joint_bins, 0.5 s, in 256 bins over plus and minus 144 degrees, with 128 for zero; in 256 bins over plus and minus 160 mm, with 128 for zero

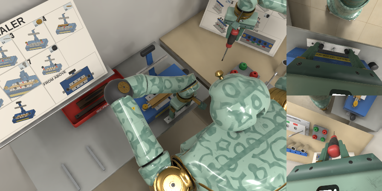R joints 154 61 -115 110 -106 129 -128, 409 -316 285, 0 0 -100, 78 63 0, 29. L joints 118 2 -110 114 -104 78 -88, 342 -36 46, 2 0 -100, -11 99 0, 93. Torso joints 266. Base. Camera 1 392 1096, 41 -27 -87, -55 -83 1

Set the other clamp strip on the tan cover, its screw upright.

128 128 128 128 128 128 128 1 131 131 129 121 134 132 114 192 128 128 128 128
